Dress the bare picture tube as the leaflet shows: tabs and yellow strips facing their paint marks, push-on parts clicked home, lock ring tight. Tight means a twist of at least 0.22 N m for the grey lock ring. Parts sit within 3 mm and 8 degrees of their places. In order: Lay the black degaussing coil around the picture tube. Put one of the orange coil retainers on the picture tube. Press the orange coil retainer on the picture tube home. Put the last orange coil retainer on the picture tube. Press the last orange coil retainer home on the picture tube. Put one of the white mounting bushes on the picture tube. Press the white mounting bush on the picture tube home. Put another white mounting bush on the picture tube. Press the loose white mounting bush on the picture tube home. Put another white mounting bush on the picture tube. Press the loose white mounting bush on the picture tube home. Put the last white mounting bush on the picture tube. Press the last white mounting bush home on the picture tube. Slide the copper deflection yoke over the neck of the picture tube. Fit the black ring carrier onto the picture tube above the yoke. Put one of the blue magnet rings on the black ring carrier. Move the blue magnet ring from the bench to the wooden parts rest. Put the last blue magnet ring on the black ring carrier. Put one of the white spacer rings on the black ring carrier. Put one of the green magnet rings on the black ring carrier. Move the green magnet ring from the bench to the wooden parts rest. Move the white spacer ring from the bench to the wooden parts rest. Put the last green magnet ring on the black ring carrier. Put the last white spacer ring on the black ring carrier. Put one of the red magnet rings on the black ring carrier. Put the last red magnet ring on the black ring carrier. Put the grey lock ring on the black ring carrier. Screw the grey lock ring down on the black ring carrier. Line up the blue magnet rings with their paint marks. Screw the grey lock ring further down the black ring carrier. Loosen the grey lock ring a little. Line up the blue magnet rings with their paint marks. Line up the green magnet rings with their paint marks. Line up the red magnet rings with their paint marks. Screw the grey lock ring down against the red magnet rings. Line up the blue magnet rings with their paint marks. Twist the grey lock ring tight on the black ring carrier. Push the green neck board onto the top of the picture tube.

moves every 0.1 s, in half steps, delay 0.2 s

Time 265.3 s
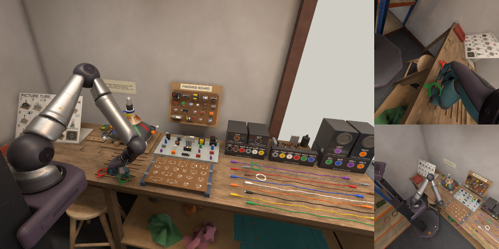C528 R426667426504598518402501519012t518528607i517566608m506544574r490540566l478539559e401553448

R502514499501502502500
R502530499
R501542497
R499542498501500502500
R499536498
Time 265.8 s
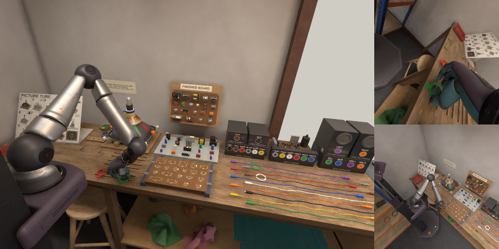C528 R427670427504598518402500519012t518528607i517566608m506544574r490540566l478539559e403556449

R500530500
R501522497
R499518498
R499512498
R499510498
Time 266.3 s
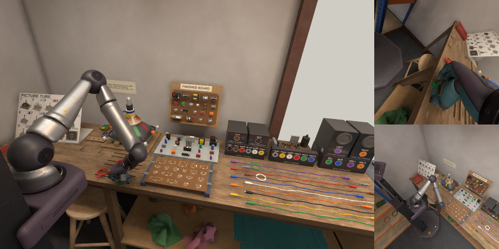C528 R427676427503598518402499519012t518528607i517566608m506544574r490540566l478539559e406560450

hold
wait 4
R500500500
R500502500
hold
Rt500505499i501495500
